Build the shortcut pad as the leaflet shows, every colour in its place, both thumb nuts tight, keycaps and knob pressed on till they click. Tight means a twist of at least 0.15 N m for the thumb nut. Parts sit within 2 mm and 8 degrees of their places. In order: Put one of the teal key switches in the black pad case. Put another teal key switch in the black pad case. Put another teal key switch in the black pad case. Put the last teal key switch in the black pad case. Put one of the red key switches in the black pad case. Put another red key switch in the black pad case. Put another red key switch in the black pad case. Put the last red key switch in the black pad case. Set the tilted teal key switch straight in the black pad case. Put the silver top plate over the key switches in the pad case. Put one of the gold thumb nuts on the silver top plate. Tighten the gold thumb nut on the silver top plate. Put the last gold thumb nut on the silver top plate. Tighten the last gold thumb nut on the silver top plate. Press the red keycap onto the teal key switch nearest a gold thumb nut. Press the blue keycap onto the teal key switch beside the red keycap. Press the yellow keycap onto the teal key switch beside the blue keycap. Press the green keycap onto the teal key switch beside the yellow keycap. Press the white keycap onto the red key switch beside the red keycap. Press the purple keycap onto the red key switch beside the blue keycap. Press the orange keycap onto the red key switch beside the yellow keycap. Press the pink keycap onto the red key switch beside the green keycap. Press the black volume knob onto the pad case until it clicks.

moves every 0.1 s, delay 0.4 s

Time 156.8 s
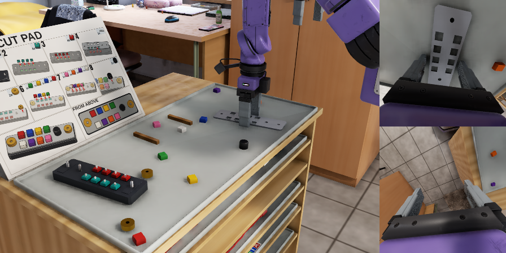C527 R596565566500600500422500437094e679525567 L543618497500600500546500589073e538493450

L500500500500500500490
L500500500500500500490
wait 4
L500490500
L500480500
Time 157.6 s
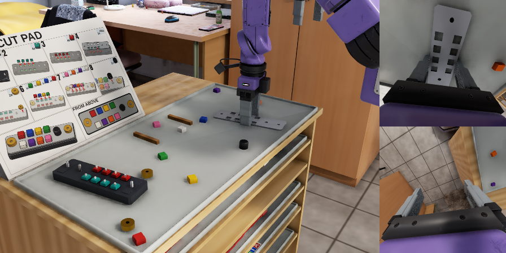C527 R596565566500600500422500437094e679525567 L543618497500600500546500589057e538494450

L500467500500498500500
L498461498500496500500
L490462491500486500500
L480467483499474500500
L469476474499463500500
L462483467499456500500
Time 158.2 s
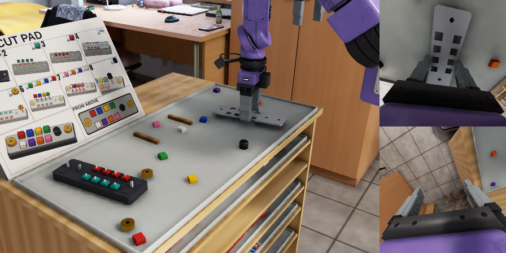C527 R596565566500600500422500437094e679525567 L543613497500600500546500589057e539491446

L457489464500452500500
L454492462500450500500
L453495461500450500500
L453496461499450501500
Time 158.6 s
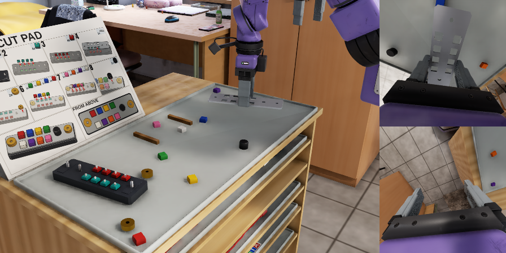C527 R596565566500600500422500437094e679525567 L538602493500600500524500597057e541485436

L453498461499450501500
L453499461499450501500
L453499460499450500500
L452499460499450500500
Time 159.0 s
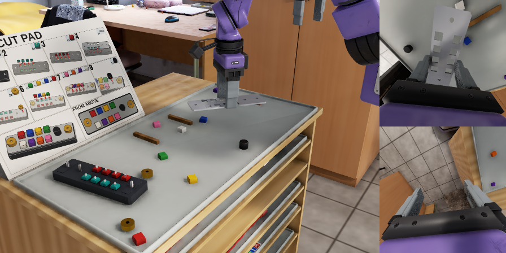C527 R596565566500600500422500437094e679525567 L524599481501600501471499596057e543482428

L453499460500450500500
L453500460500450501500
L454500461500450501500
L454500461499451500500
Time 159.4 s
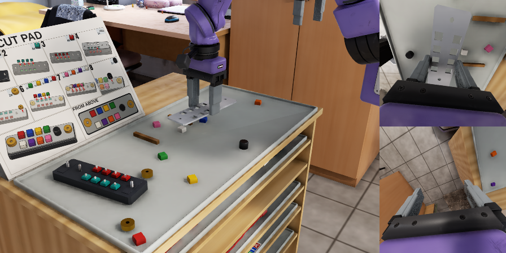C527 R596565566500600500422500437094e679525567 L509598469500600500424500565057e543481425

L454501461499451500500
L453502461499451500500
L453503461500450501500
L454504461500451501500
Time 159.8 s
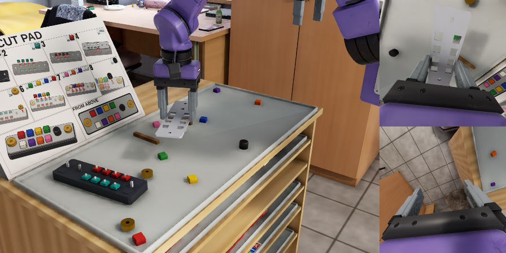C527 R596565566500600500422500437094e679525567 L493598457500600501401500514057e541482424

L456507462500451501500
L458510464500454501500
L467515472500462500500
L478517481500472500500
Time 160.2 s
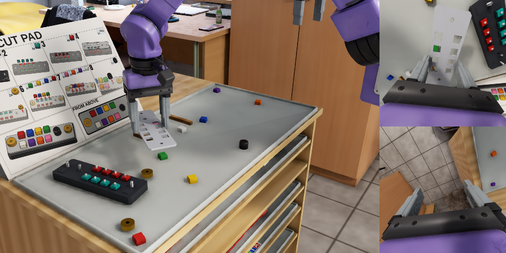C527 R596565566500600500422500437094e679525567 L478599444501600500408501460057e536486425

L489513490499484500500
L496507496499492501500
hold
hold
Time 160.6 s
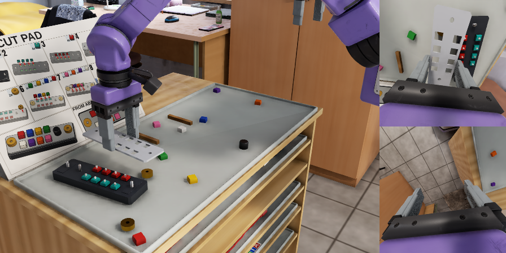C527 R596565566500600500422500437094e679525567 L464602433500600500441500419057e529494426

hold
hold
L500494500
L500490500
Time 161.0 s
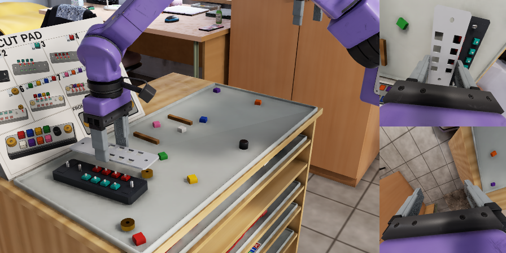C527 R596565566500600500422500437094e679525567 L461605431500600500453500412057e527497427

L500490500
L500495500
L500502501
L500508501
L500508500
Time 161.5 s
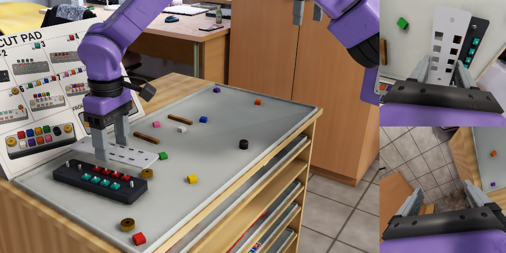C527 R596565566500600500422500437094e679525567 L461604431500600500453500412057e527497427

hold
hold
hold
L497500493
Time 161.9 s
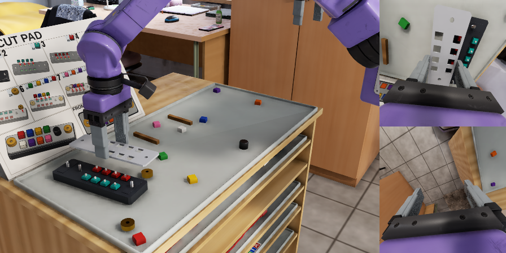C527 R596565566500600500422500437094e679525567 L461604431500600500453500412057e527497427

L493500485
L487500475500501500500
L484500470
L486504474
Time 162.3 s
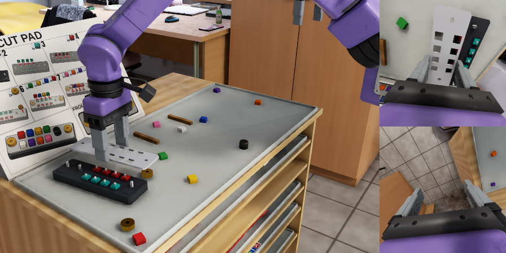C527 R596565566500600500422500437094e679525567 L461605431500600500453500412057e527497427

L490508481
L495511490
L498511496
L500510499
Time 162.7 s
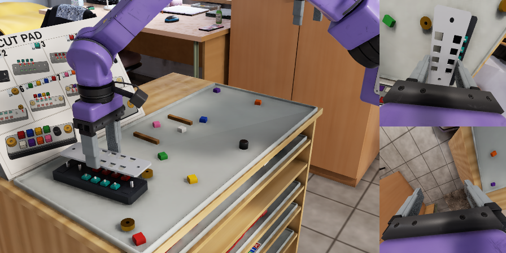C527 R596565566500600500422500437094e679525567 L457605423500600500452500412057e525499424

L500510500
L500510500
L500510500
L500507500
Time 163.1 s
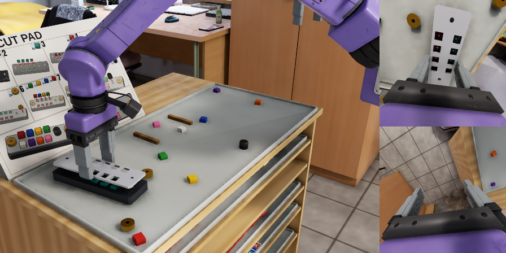C527 R596565566500600500422500437094e679525567 L455609420500600500452500412057e522503421

hold
hold
hold
L500502500500500500515
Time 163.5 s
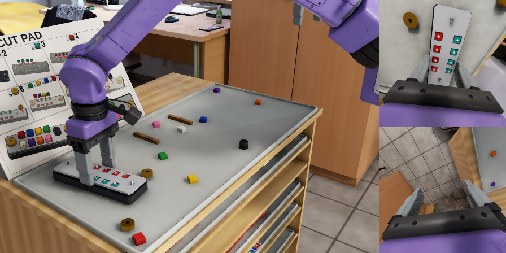C527 R596565566500600500422500437094e679525567 L455612420500600500452500412057e521505421

L500502500500500500509
hold
hold
hold
hold
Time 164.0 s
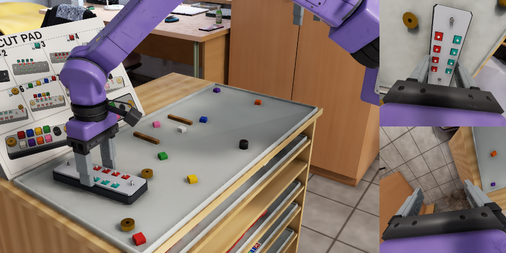C527 R596565566500600500422500437094e679525567 L455612420500600500452500412065e521505421

L500489500
L501479500500501500500
L506470502500504500500
L515469504500508500473
L530475509500513500500
L544483514500518500500
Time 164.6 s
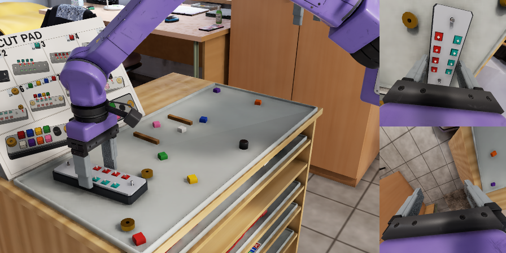C527 R596565566500600500422500437094e679525567 L455613420500600500452500412066e521505421

L554494517500522499500
L555503517500523499500
L544511514500519499500
L529516509500514499500
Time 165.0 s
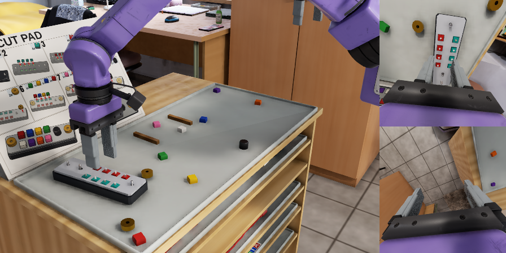C527 R596565566500600500422500437094e679525567 L459603421499600500446500416039e526497421

L515514505500508499500
hold
hold
L501501500
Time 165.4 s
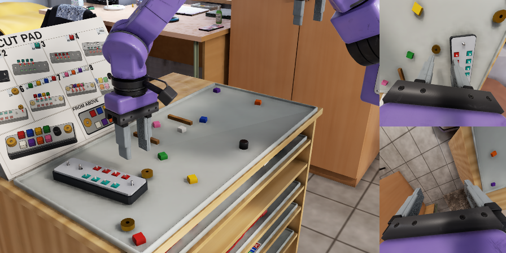C527 R596565566500600500422500437094e679525567 L476603426499600500428499431039e534488420

hold
hold
L500506500500501500500
L500512500
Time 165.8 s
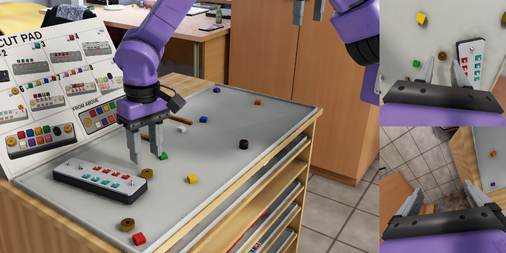C527 R596565566500600500422500437094e679525567 L479606427500600500423500436039e534488420

L500519501
L499523501500501501500
L499523501
L500519500
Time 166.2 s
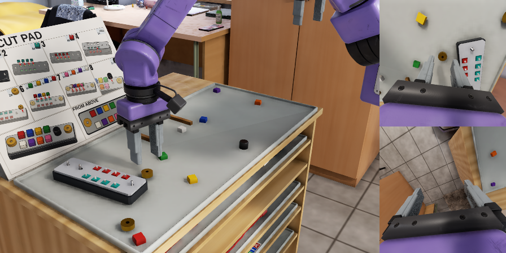C527 R596565566500600500422500437094e679525567 L479607427500600500423500436039e534488420

L500511500
hold
hold
hold
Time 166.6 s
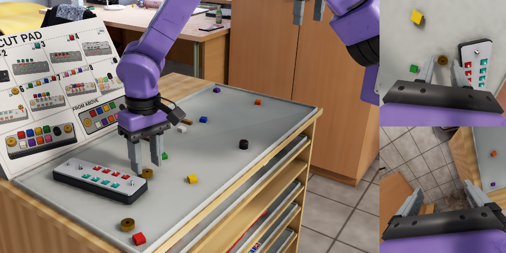C527 R596565566500600500422500437094e679525567 L479613427500600500422500437039e530492421

L500500500500500500461
hold
hold
hold
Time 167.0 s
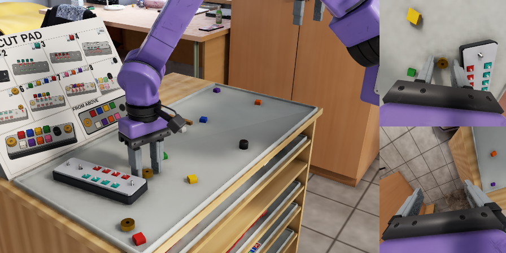C527 R596565566500600500422500437094e679525567 L479616427500600500422499437039e529494421

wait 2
L501490500
L501480500
L500471500500498500500
L500468499500493500500
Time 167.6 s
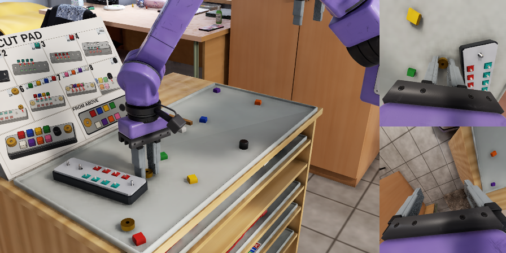C527 R596565566500600500422500437094e679525567 L479616427500600500422499437023e529494421

L499471497500480499500
L498477494500466499500
L497484490500456499500
L496489486500452500500
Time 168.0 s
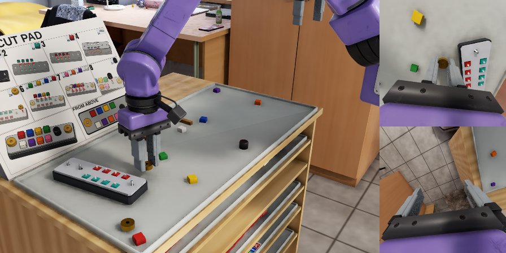C527 R596565566500600500422500437094e679525567 L479610427499600500423499437023e531491421

L495492483500451500500
L494495482500450500500
L494497482500450500500
L494499482500450500500
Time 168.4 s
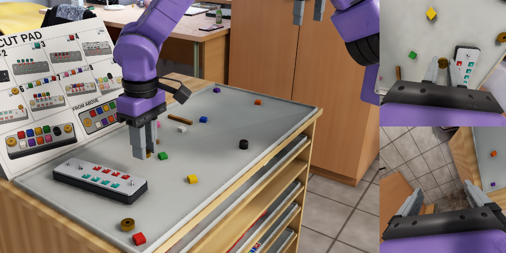C527 R596565566500600500422500437094e679525567 L478603425500600500450500413023e536487423

L494500482500451501500
L494500481500451501500
L495502481500450501500
L495503482500451500500
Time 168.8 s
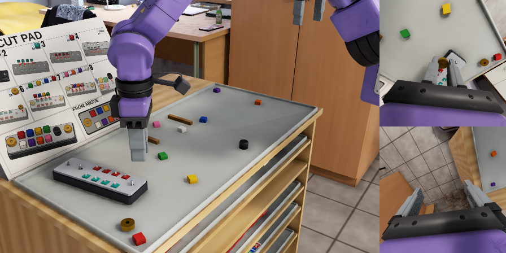C527 R596565566500600500422500437094e679525567 L477601419500600500504500400023e536487428

L496507485500455500500
L497509489500462500500
L498508493500474500500
hold
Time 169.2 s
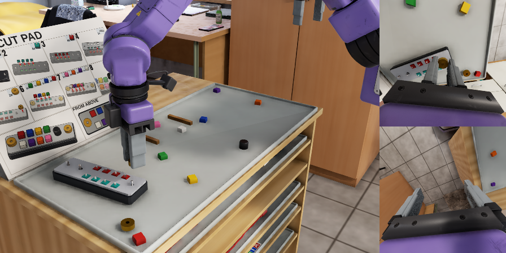C527 R596565566500600500422500437094e679525567 L475602413500600500556500417023e534489431

hold
hold
L500500500
hold
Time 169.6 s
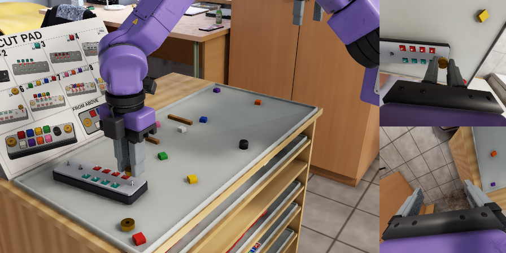C527 R596565566500600500422500437094e679525567 L474604410500600500584500446023e532493434

L500503500
L500508501
L501512501
L500514501
L500511501
L500507500
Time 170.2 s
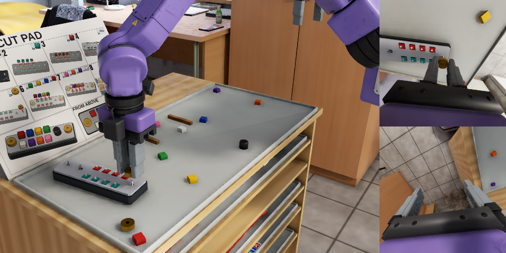C527 R596565566500600500422500437094e679525567 L473605410500600500585500448023e531493434

hold
hold
hold
L501501500500522500500e500498496
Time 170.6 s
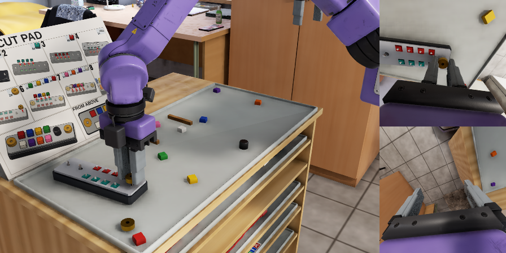C527 R596565566500600500422500437094e679525567 L473608410500600500585500448023e529495433

L501501500500545500500
L501501500500564500500
L501501500500571500500
L501501500500573500500
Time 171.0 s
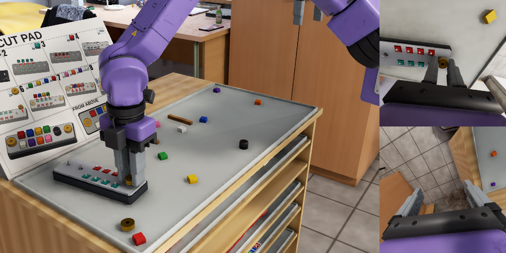C527 R596565566500600500422500437094e679525567 L473609410500600500585500447023e529496433

L501501500500574500500
L501501500500574500500
L501501499500574499500
L501501499500573499500
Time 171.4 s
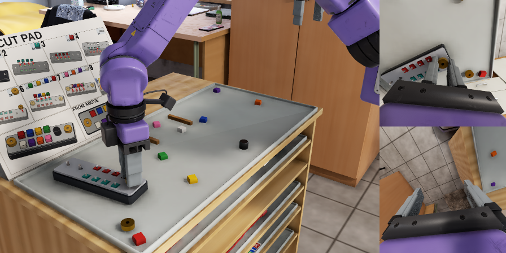C527 R596565566500600500422500437094e679525567 L473609410500600500534500406023e529494428

L501501499500573500500
L501501499500573500500
L500501499500574500500e502504475
L500501499500574500500e501503486
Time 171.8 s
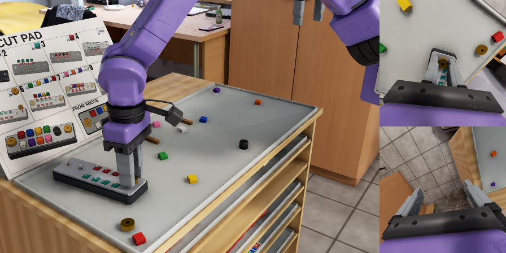C527 R596565566500600500422500437094e679525567 L473609410500600500455500411023e530492418

L500501499500574500500e500502495
L500501499500573500500e499501498
L500501499500573500500e499501498
L500501499500573500500e499500501
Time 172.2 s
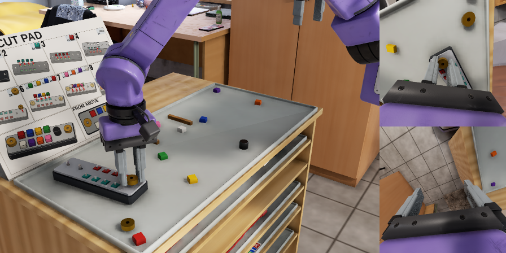C527 R596565566500600500422500437094e679525567 L473609410500600500404500472023e531493407

L500501499500570500500e500501497
L500501499499551500500
L500501499500529500500
hold
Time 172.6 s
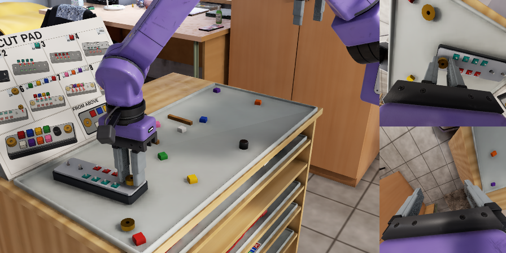C527 R596565566500600500422500437094e679525567 L473609410500600500414500551023e531493406

hold
hold
hold
L500501499500499500514
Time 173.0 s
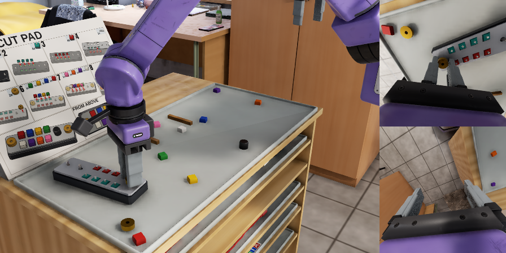C527 R596565566500600500422500437094e679525567 L473609410500600500453500588023e531493405

L500501499500499500505
hold
hold
L500500501500487500500
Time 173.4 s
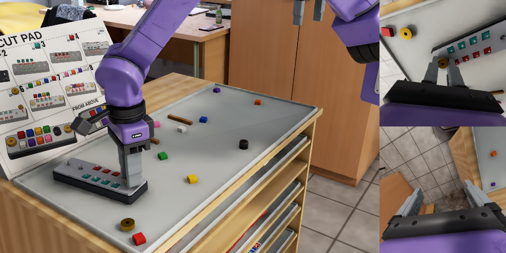C527 R596565566500600500422500437094e679525567 L473609410500600500454500589024e531493405

L500500501500464500500
L500500500500441500500
L500499500499427500500
L501499500499422500500
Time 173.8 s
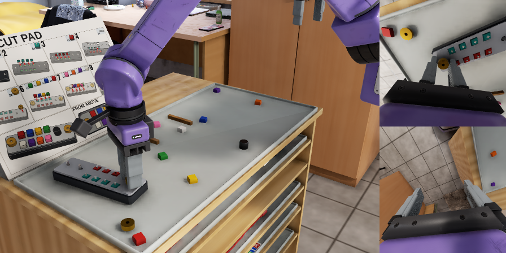C527 R596565566500600500422500437094e679525567 L473609410500600500453500588028e531493405

L500499500500421500500
L500500500500421500500e497503536
L500500500500421500500
L500500500500421500500
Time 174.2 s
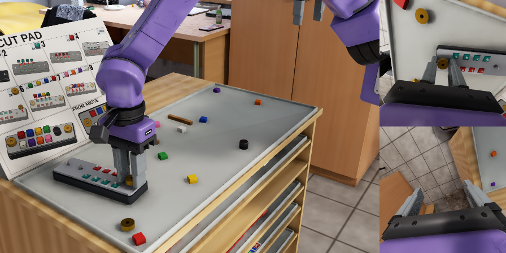C527 R596565566500600500422500437094e679525567 L473609410500600500411500545028e530493411

L500499500500421500500
L500499501500421500500
L500499500500421500500e498510531
L500500500500421500500
